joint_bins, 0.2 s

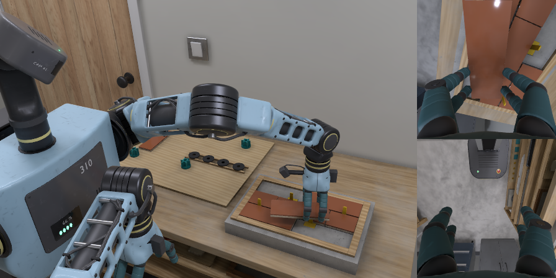R joints 91 23 -80 128 98 -98 15, 284 -21 212, 0 0 -100, 0 100 0, 112, tips 19 -66 131, 19 66 131, -19 66 131, -19 -66 131. L joints 115 -12 130 88 -120 -59 -131, 485 420 107, -1 0 -100, -31 95 0, 52, tips 19 34 131, 19 -34 131, -19 -35 131, -19 34 131. Torso joints 748. Base. Camera 676 -406 832, -44 73 -52, 88 47 -7

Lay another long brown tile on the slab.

128 128 128 128 128 128 128 255 128 128 128 128 128 128 128 128 128 128 128 128 115 133 128 93 122 119 120 85 128 128 128 128 128 128 128 128 128 128 128 128 128 128 128 128
